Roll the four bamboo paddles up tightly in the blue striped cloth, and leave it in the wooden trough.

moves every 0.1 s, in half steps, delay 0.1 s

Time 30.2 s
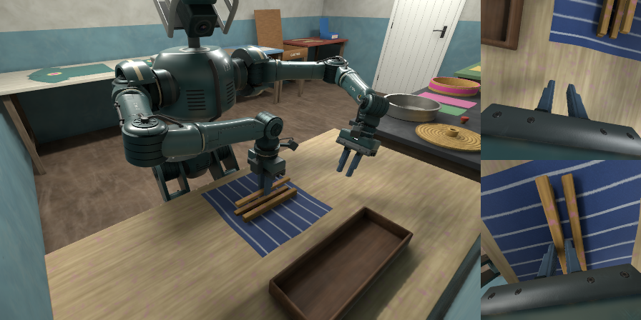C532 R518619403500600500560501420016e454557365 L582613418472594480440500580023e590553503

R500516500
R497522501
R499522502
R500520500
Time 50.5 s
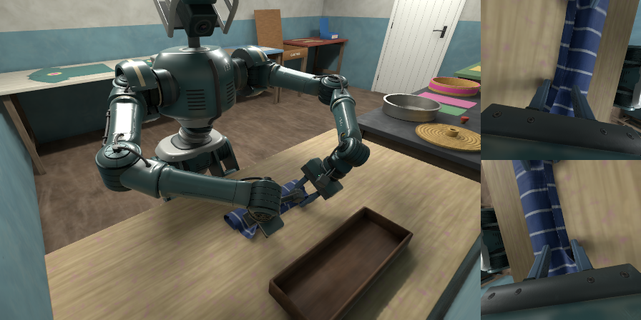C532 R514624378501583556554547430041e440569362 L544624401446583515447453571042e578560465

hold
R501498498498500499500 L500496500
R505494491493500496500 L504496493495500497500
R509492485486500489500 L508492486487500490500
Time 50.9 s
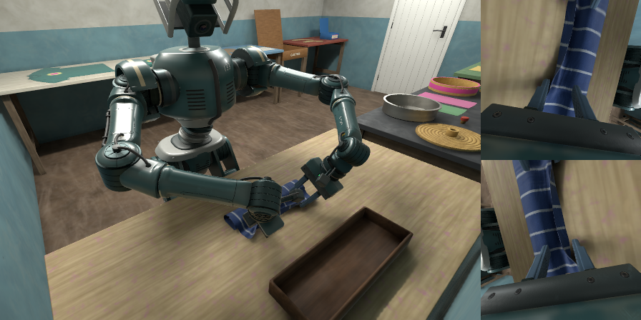C532 R514624378501583556554547430041e440569362 L544624401446583515447453571042e578560465

R507484476476500481500 L513484478477500479500
R494474471468500476500 L513476475469502470500
R466458472466500475500 L496466488470502465500
R433450483469500479500 L474460505478502463500
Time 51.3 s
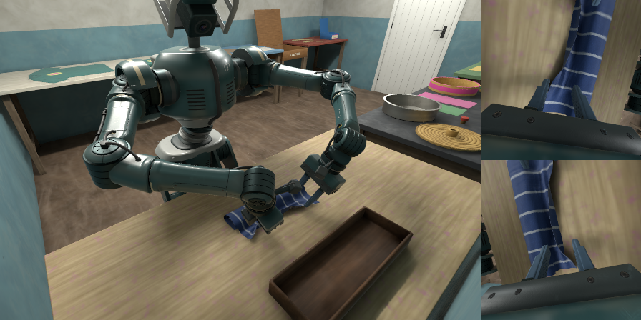C532 R514619373513591539559525423041e429564359 L546620397461592500441475577042e581553469

R405448494474500489500 L449466530489502468500
R388454507479500496500 L433482548499502471500
R378460512484498504500 L422496563503502476500
R373462516486498508500 L419502568506502478500
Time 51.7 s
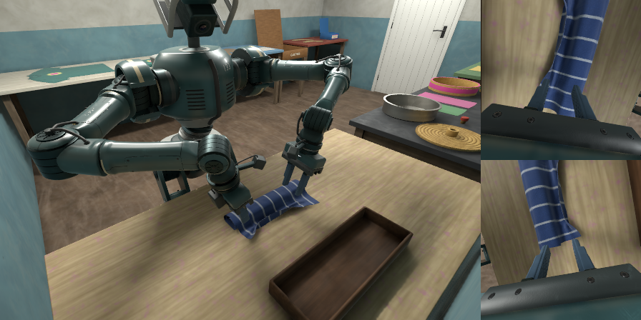C532 R497610372521595523560506420041e410559359 L537614402480598494439493579042e581545470

R376466516488498509500 L419504568508502479500
R386468515488498509500 L426504560507500481500
R411476512491500506500 L443502547507500485500e471476463
R441484509494500506500e451486526 L464502532505500491500e480480476
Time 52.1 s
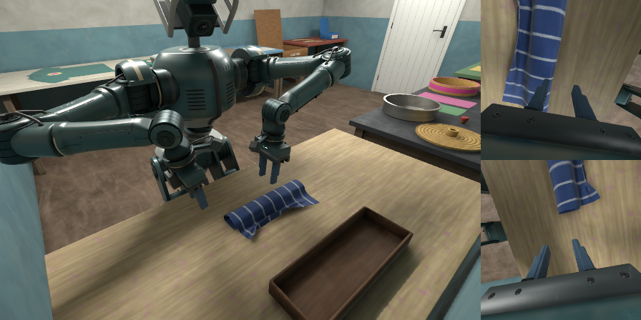C532 R469602375516598512560500420041e384554367 L519615417497600498440500580042e575537462

R469494505 L483500516502500497500e488488488
L494500506e496498495
hold
hold
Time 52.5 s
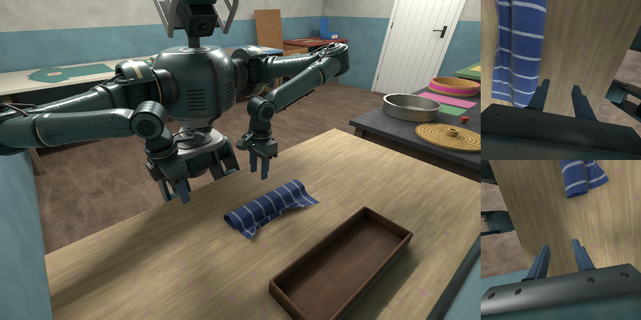C532 R464601376514598510560500420041e381552369 L516615420500600500439500580042e573536460

hold
hold
B504498500
B515494500
B530488500
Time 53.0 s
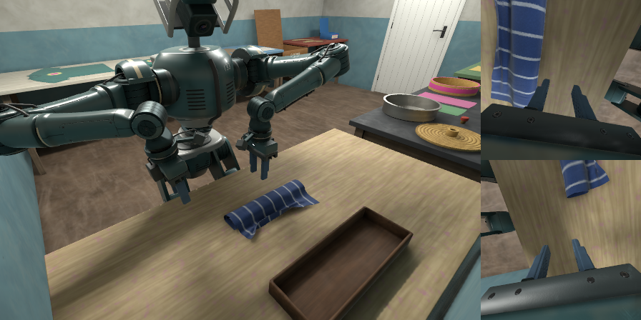C532 R464601376514598510560500420041e381552369 L516615419500600500439500580042e573536460

B541484500
B543484500
B534487500
B518493500
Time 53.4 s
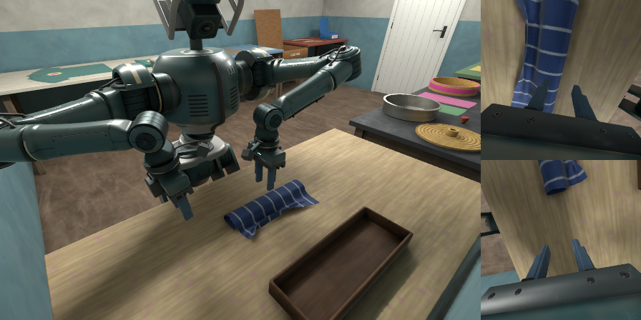C532 R468601360514598511560500420041e385552354 L520615404500600500439500580042e578536445

hold
L498498503
hold
hold
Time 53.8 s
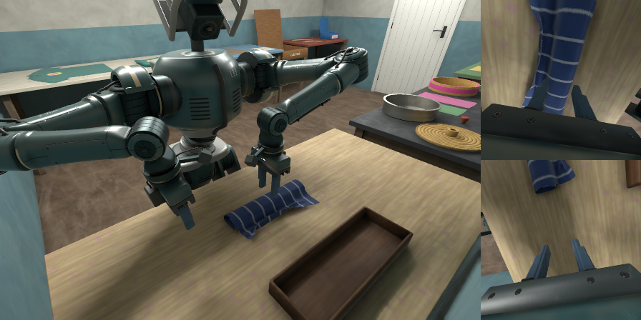C532 R470601356514598510560500420041e387552349 L521615400500600500440500580042e579536441

hold
hold
L500504500500500500516
L500510500
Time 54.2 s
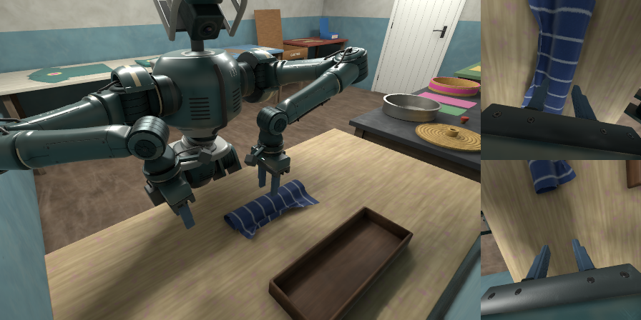C532 R470601356514598510560500420041e387552349 L521615400500600500440500580042e579536441

L500518500
L500524500
L499530502
L499532502
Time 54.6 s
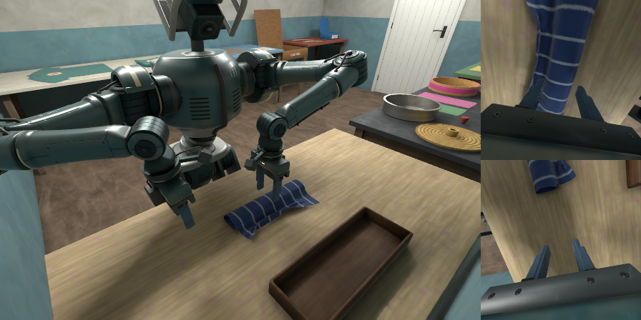C532 R470601356514598510560500420041e387552349 L521619400500600500440500580058e579538440

L500534500
L501534498
L500528500
L500520500
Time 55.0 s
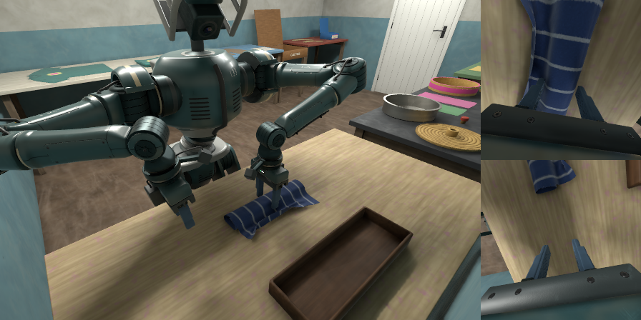C532 R470601356514598510560500420041e387552349 L521626400500600500439500580058e579542438

L499512502
hold
L500500500
hold
L500500500500500500497
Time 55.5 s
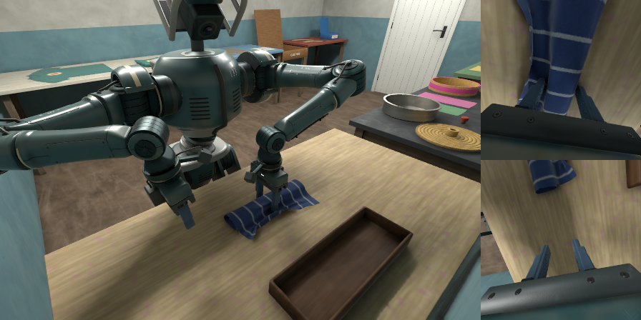C532 R470601356514598510560500420041e387552349 L521628400500600500439500580058e578544438

L500500500500500500497
hold
L500500500500500500497
hold
